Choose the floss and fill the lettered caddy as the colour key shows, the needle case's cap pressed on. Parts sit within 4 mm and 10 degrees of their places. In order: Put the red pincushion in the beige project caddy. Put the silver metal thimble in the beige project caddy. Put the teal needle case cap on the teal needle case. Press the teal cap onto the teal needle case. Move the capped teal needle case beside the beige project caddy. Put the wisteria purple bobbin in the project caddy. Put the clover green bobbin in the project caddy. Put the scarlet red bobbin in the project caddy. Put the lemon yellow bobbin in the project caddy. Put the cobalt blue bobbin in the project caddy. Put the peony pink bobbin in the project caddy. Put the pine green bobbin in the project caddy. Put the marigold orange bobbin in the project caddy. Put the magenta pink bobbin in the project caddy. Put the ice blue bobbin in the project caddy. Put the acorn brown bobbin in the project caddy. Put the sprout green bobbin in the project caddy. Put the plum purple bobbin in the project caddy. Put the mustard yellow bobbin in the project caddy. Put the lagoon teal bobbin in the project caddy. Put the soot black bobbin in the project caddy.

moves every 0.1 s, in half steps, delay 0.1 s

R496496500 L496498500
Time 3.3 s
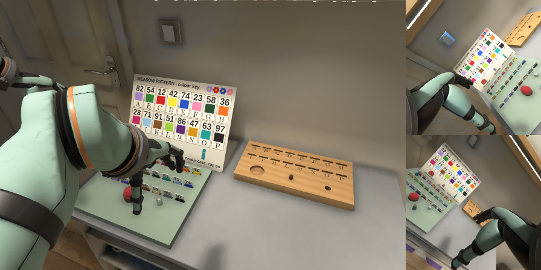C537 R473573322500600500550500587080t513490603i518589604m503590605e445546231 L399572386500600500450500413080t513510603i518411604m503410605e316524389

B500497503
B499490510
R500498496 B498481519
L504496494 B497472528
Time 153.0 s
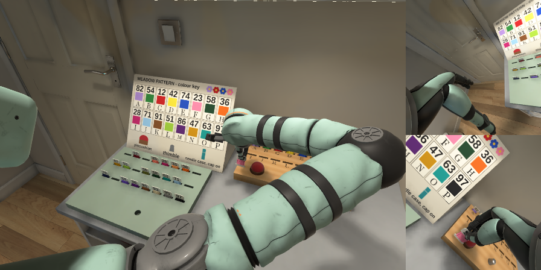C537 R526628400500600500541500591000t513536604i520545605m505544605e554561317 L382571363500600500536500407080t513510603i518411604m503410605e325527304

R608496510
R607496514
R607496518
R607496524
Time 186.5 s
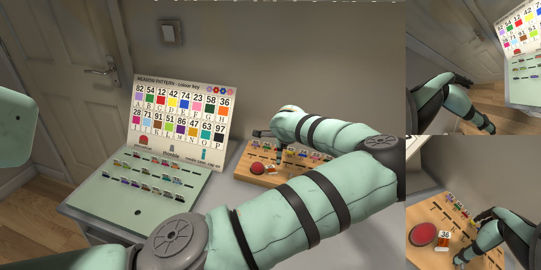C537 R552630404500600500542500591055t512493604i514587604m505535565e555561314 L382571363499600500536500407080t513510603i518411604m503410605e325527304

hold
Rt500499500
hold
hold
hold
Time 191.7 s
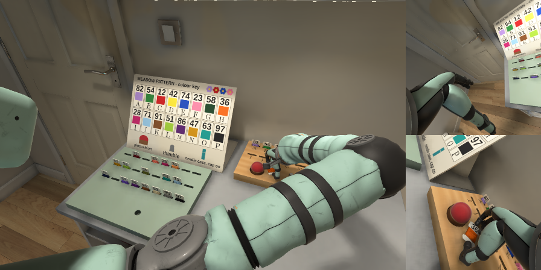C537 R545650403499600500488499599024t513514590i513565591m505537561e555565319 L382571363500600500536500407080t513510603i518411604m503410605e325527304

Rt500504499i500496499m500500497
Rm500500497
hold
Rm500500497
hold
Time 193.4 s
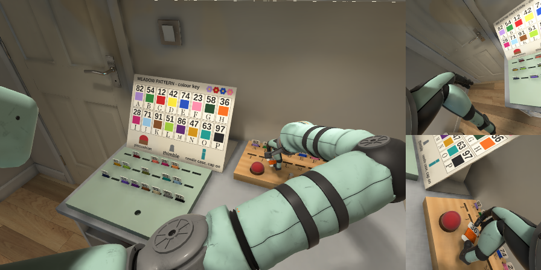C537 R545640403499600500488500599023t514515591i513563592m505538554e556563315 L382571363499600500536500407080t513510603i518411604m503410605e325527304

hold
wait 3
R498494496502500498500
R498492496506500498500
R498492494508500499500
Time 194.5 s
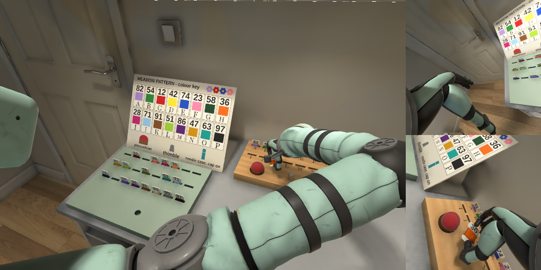C537 R545639402502600509488492599023t514515591i513563592m505538554e556561312 L382571363499600500536500407080t513510603i518411604m503410605e325527304

R497494492508500497500
R497494492508498497500
R497496490506498496500
R497496490506496496500
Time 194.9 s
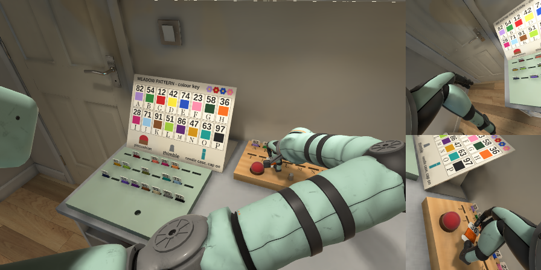C537 R545638401504599514487487598023t514515591i513563592m505538554e556561310 L382571363499600500536500407080t513510603i518411604m503410605e325527304

R497496490508496497500
R497496492508496497500
R495496492506494496500
R497496490506492496500
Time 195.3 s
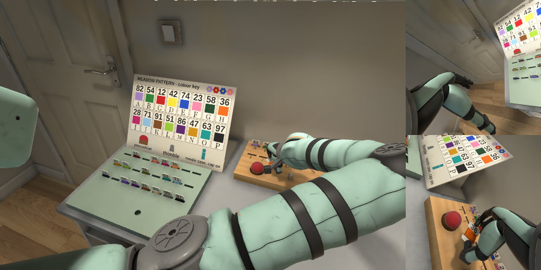C537 R545638400506598519483482597023t514515591i513563592m505538554e557560308 L382571363499600500536500407080t513510603i518411604m503410605e325527304

R497496490508492497500
R497496490506490494500
R497496492506490494500
R497498490506488496500
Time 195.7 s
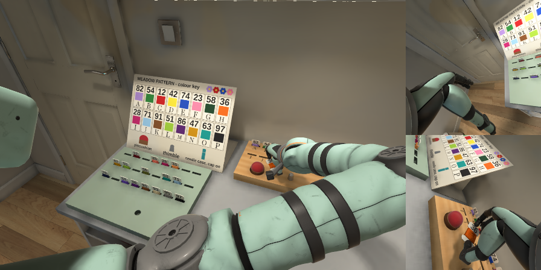C537 R544638398508597525476478595023t514515591i513563592m505538554e557560306 L382571363499600500536500407080t513510603i518411604m503410605e325527304

R497496490506486496500
R497496490504484496500
R497498492504484496500
R499498490504482494500
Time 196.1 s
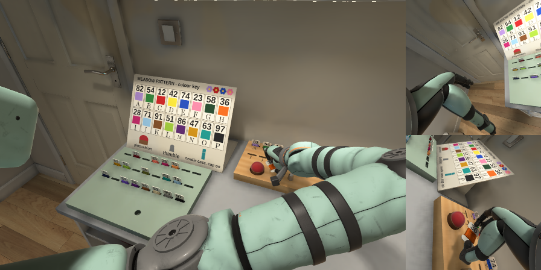C537 R544638397508595530464475590023t514515591i513563592m505538554e557559304 L382571363499600500536500407080t513510603i518411604m503410605e325527304

R497496490504480494500
R497498490504478496500
R497498492504476496500
R497498490502474494500
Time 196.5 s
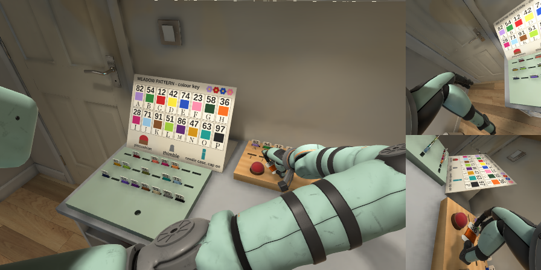C537 R544638395506594534450474583023t514515591i513563592m505538554e556558304 L382571363499600500536500407080t513510603i518411604m503410605e325527304

R497498490502474494500
R497498490502472494500
R499498492500472494500
R499498492500470494500
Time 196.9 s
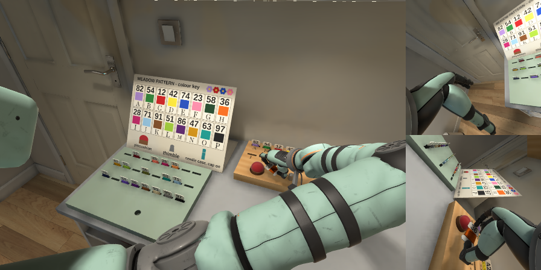C537 R543638394503593536433475570023t514515591i513563592m505538554e556557306 L382571363499600500536500407080t513510603i518411604m503410605e325527304

R499500490500470494500t500505499i501495499
R497500492498468494500
R497500492498468494500
R499498492499468492500
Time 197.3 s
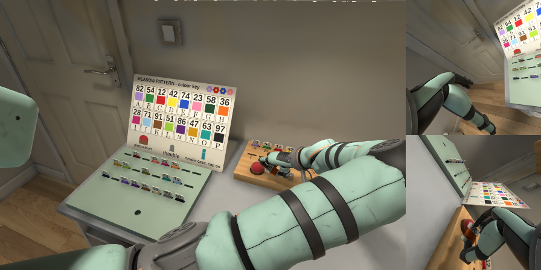C537 R543639393499593536417479552021t513516591i514562592m505538554e556559308 L382571363500600500536500407080t513510603i518411604m503410605e325527304

R499500492499466492500t500504499
R498500494497466492500t500503500i500498500
R498500494497466492500t500499501i500499501m500499508
R498500496498478494500t501502501i500496501
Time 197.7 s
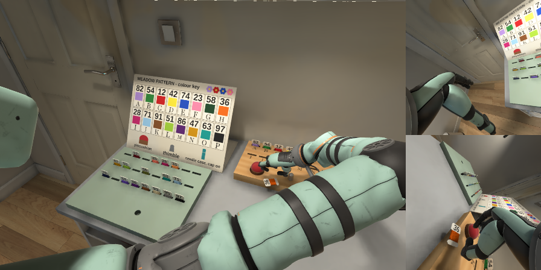C537 R542640391495594534406485529014t513521590i514557591m505538554e556562311 L382571363500600500536500407080t513510603i518411604m503410605e325527304

Rt501503500i500496500
R498496498500500500500t501504500i501495500
Rt501504500i501495500
Rt500503500i500495500
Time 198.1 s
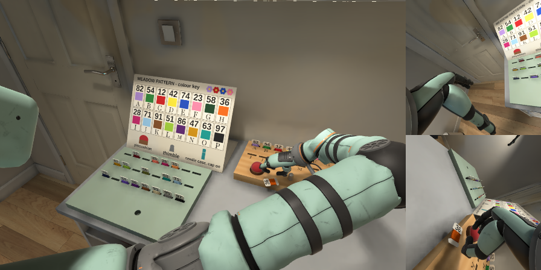C537 R542640391495594533404486523009t514523591i515553591m505537562e556563313 L382571363499600500536500407080t513510603i518411604m503410605e325527304

Rt500503500i500495500
Rt500503500i500495500
Rt500503500i501495500
Rt500503500i501495500
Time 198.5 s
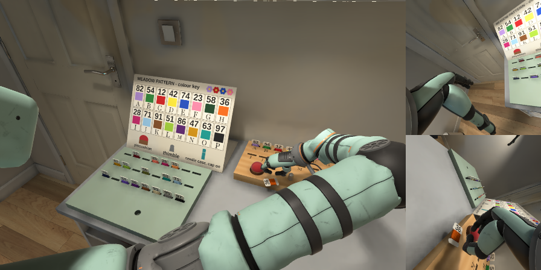C537 R542640391495594533404486523002t515527591i515547592m505537562e556563313 L382571363499600500536500407080t513510603i518411604m503410605e325527304

Rt500504500
Rt500501500i500501500
R498492498t500495500i499511500
R498486498t499493501i498512500
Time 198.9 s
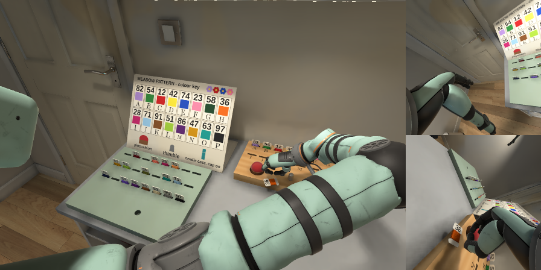C537 R542640391495594533404486524000t515530591i516544592m505537562e556563313 L382571363499600500536500407080t513510603i518411604m503410605e325527304

R498474498t500494500
R498464498
R498458498
R498460498
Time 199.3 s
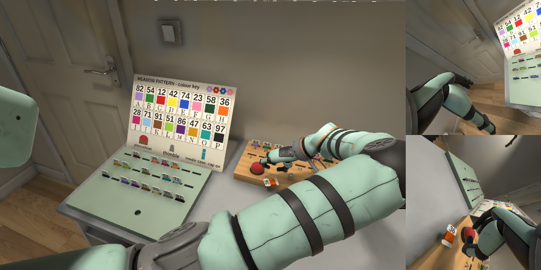C537 R542633391495594533404487524010t515523591i514555592m505537562e556560311 L382571363499600500536500407080t513510603i518411604m503410605e325527304

R498468498
R498476498
R498486498
hold
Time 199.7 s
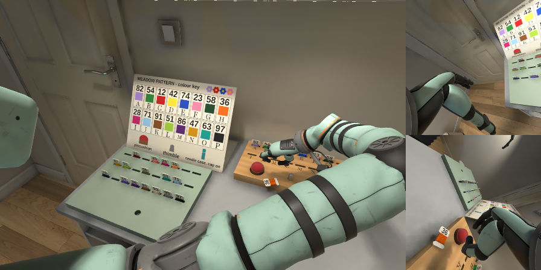C537 R542629391495594533404487524010t515523591i514555592m505537562e556559309 L382571363499600500536500407080t513510603i518411604m503410605e325527304

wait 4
R500496496
hold
hold
R498498498
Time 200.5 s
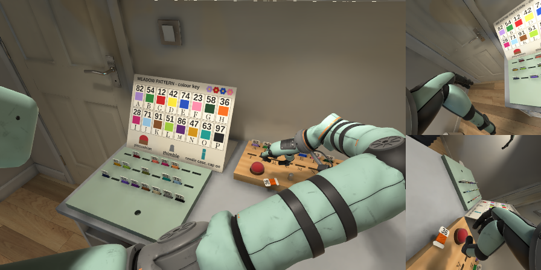C537 R543629391495594533404486524010t515523591i514555592m505537562e556559309 L382571363499600500536500407080t513510603i518411604m503410605e325527304

Rt500499501i500502502
R498496498t500492508i498510509
Rt500480513i498523513
Rt501472511i499526509
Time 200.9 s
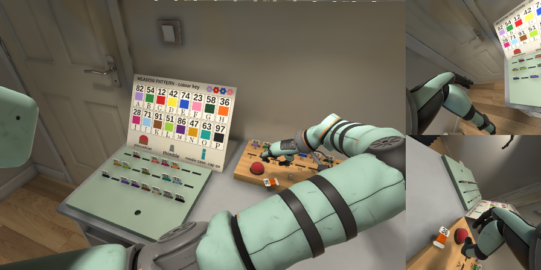C537 R543629391495594533404486524018t515519596i513562598m505537562e556559309 L382571363499600500536500407080t513510603i518411604m503410605e325527304

Rt500477506i500520503
Rt498485500
Ri501505499
Rt498497499
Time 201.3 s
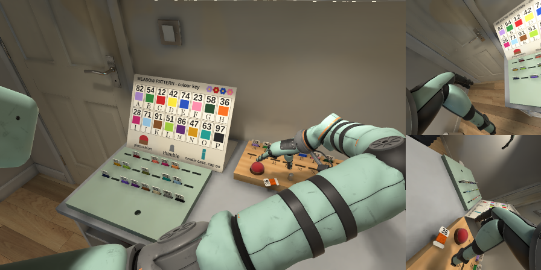C537 R543629391495594533404486524057t514492604i512587604m505537562e556559309 L382571363499600500536500407080t513510603i518411604m503410605e325527304

hold
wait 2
R494496498499498492500t500505501i499498500
R488496495495498482500t500511501i499493501
R486496495494498477500t500515501i500488501
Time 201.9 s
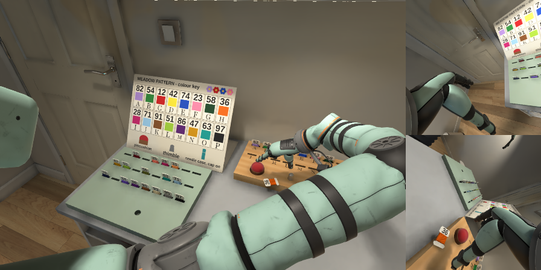C537 R542629391497595532403489523058t513491604i513586605m505537562e556558309 L382571363499600500536500407080t513510603i518411604m503410605e325527304

R486496495494498477500t500512500i500491499
R484498495492498477500t500511500
R484498495492498477500t500512500i500494499
R484500493492498475500t500512500i500490500
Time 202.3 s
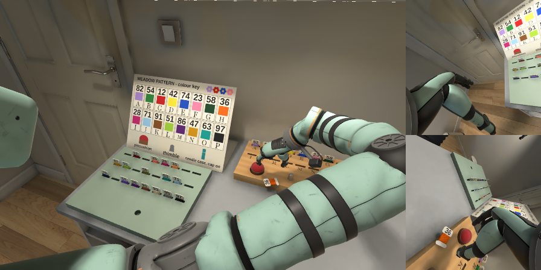C537 R539629390515595526403509521034t513508605i513573605m505537562e555557309 L382571363499600500536500407080t513510603i518411604m503410605e325527304

R484500493492498473500t500510500i500487500
R484502495492498473500t500509500i500488500
R484504495492498473500t500499500i500498500
R486506495492498473500t500505499i500495499m500500499
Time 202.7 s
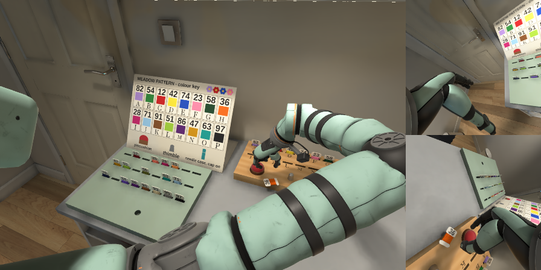C537 R537630389531593521406527519017t513519605i513561605m505537562e555558310 L382571363499600500536500407080t513510603i518411604m503410605e325527304

R488506495492498471500t500503500i500496500m500500501
R486508495492498471500t500504500
R488508495492498473500t500501500i500499500m500500501
R490508497492498473500t500506499i500494499m500500498
